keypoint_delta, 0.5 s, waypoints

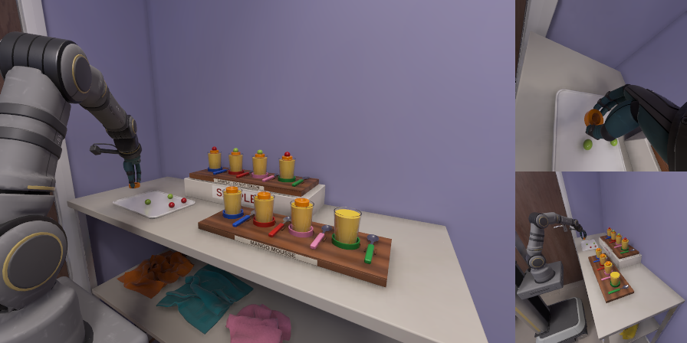R -412 204 770, 0 100 0, -22 -1 98, 27, tips 13 19 105, 21 58 106, 5 58 105. Base. Camera 283, 0 21 98, 100 0 0

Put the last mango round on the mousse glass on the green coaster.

R616461444492500514507501485t501507499i499495499m500497499 B500500500
